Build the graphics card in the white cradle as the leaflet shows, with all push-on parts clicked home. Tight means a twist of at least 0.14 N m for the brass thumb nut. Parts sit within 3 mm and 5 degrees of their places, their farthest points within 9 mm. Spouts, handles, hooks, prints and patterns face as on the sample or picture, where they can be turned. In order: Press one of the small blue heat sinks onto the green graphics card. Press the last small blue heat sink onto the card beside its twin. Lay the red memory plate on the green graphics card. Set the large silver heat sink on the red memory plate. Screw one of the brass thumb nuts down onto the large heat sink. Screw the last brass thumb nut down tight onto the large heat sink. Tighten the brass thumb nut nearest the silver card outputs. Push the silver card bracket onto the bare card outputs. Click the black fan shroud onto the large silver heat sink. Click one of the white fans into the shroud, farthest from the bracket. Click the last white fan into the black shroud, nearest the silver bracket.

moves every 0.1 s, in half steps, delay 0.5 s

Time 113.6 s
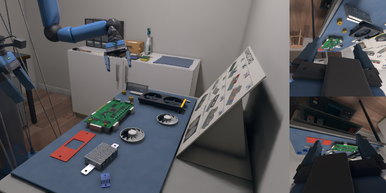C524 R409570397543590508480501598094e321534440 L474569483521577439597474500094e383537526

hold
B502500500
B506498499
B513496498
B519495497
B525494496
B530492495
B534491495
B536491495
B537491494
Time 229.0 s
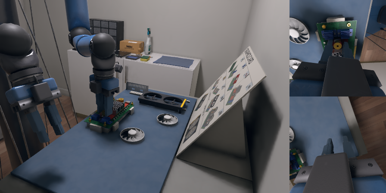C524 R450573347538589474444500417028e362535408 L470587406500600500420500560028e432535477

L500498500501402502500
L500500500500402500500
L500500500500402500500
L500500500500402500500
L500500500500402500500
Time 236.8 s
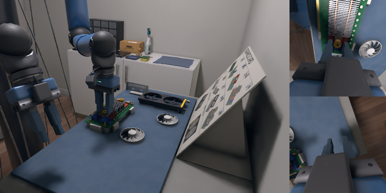C524 R450573347538588474444500417028e362535408 L470586406500600500594500465029e432535476

hold
L500500500
hold
hold
hold
L500500500500508500500
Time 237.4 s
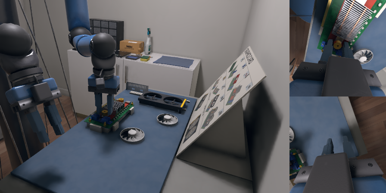C524 R450573347538589474444500417028e362535408 L470587406500600500599500487029e432535476

L500500500500542500500
L500502500500576500500
L500502500500592500500
L500502500500596500500
L500502500500596500500
L500502500500594500500
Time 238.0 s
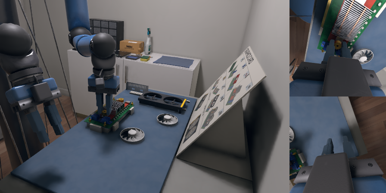C524 R450573347538588474444500417028e362535408 L470587406500600500599500485020e432535476

L500502500500596500500
L500502500500596500500
L500502500500596500500
L500502500500594500500
L500502500500594500500
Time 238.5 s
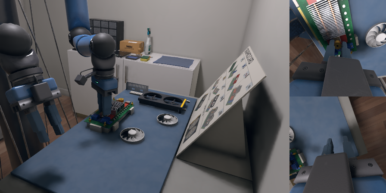C524 R450573347538588474444500417028e362535408 L470587406500600500555500417020e432535476

L500502500500596500500
L500502500500596500500
L500502500500596500500
L500502500500596500500
L500502500500596500500
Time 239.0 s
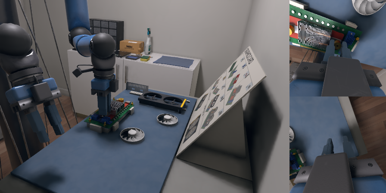C524 R450573347538588474444500417028e362535408 L470587406500600500468500405020e432535476

L500502500500596500500
L500502500500596500500
L500502500500596500500
L500502500500588500510
L500502500500554500509
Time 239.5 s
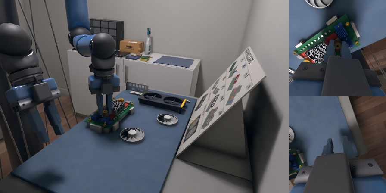C524 R450573347538588474444500417028e362535408 L470587406500600500405500467020e432535477

L500502500500520500500
L500500500
hold
hold
hold
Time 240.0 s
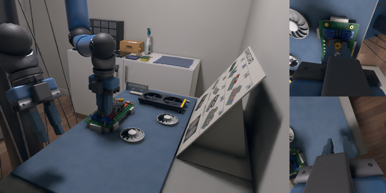C524 R450573347538588474444500417028e362535408 L470587406500600500415500553020e432535476

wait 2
L500494500500484500500
L500490500500464500500
L500490500500438500500
L498494501500416500500
L500498500500406500500
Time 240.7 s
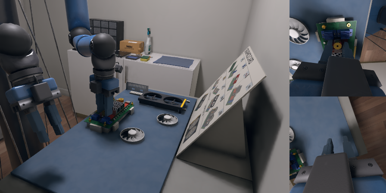C524 R450573347538588474444500417028e362535408 L470587406500600500420500560029e432535477

L500500500500402500500
L500500500500402500500
L500500500500402500500
L500500500500402500500
L500498500500402500500
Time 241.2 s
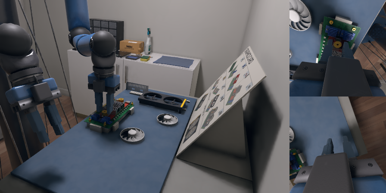C524 R450573347538589474444500417028e362535408 L469586406500600500402500520029e432535477

L500498500500402500500
L500500500498402501500
L500500500498402501500
L500500500500402500500
L500500500500402500500
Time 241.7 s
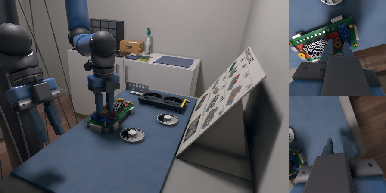C524 R450573347538589474444500417028e362535408 L470586406500600500426500433029e432535476

L498500501500402500500
L498500501500402500500
L500500500500402500500
L500500500500402500500
L500502500500406500500
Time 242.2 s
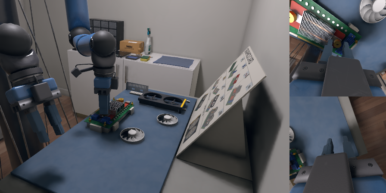C524 R450573347538589474444500417028e362535408 L470586406500600500510500401029e432535476

L500506500500428500500
L500510500500454500500
L500506500500476500500
hold
hold
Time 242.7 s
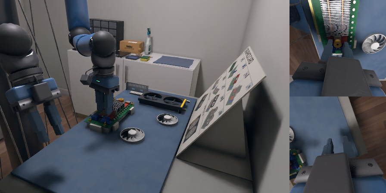C524 R450573347538588474444500417028e362535408 L470586406500600500586500449029e432535476

L500500500500500500481
hold
hold
hold
hold
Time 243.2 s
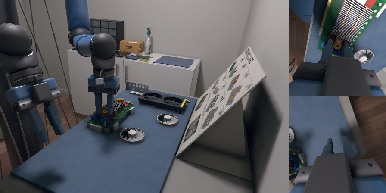C524 R450573347538589474444500417028e362535408 L470587406500600500599500487029e432535476

hold
L500500500500508500500
L500500500500542500500
L500500500500576500500
L500500500500592500500
L500500500500594500500
L500500500500594500500
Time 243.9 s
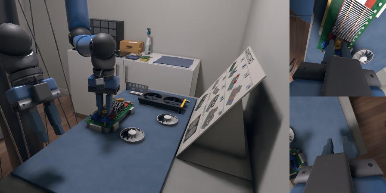C524 R450573347538589474444500417028e362535408 L470587406500600500599500487020e432535476

L500500500500596500500
L500500500500596500500
L500500500500596500500
L500500500500596500500
L500500500500596500500
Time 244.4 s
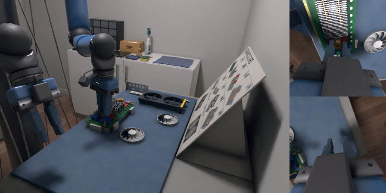C524 R450573347538588474444500417028e362535408 L470587406500600500570500428020e432535476

L500500500500596500500
L500500500500594500500
L500500500500594500500
L500500500500596500500
L500500500500596500500
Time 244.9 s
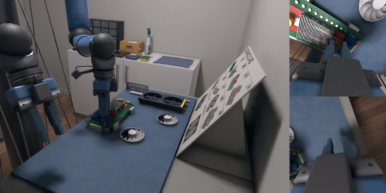C524 R450573347538588474444500417028e362535408 L469587406500600500486500401020e432535477

L500500500500596500500
L500500500500596500500
L500500500500596500500
L500500500500596500500
L499500498500588500510
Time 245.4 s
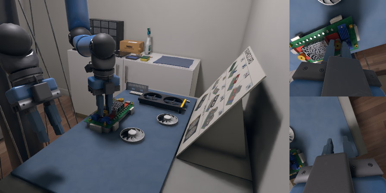C524 R450573347538588474444500417028e362535408 L470587406500600500413500451020e432535477

L499500498500554500508
hold
L500500500500502500500
hold
hold
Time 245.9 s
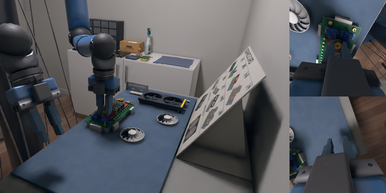C524 R450573347538588474444500417028e362535408 L470588406500600500408500539020e432535477

hold
hold
L500494500500486500500
L500488500500466500500
L500490500500438500500
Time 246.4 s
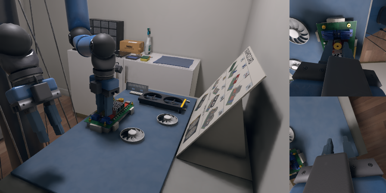C524 R450573347538588474444500417028e362535408 L470588406500600500420500560028e432535476

L500494500500416500500
L500498500500406500500
L500498500500402500500
L500500500500402500500
L500500500500404500500
L498500501500404500500
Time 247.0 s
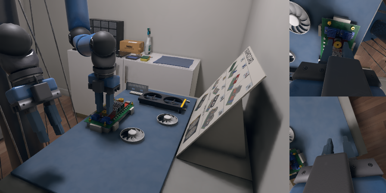C524 R450573347538588474444500417028e362535408 L470586406500600500404500529028e432535476

L498500501500402500500
L500500500500402500500
L500500500500404500500
L500498500498404501500
L500500500498402501500
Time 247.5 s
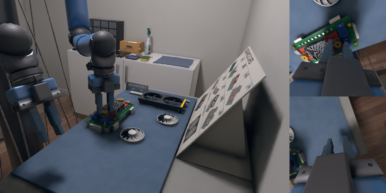C524 R450573347538589474444500417028e362535408 L470586406500600500419500441028e432535476

L500500500500402500500
L500500500500404500500
L500498500500402500500
L500500500500402500500
L500502500500404500500
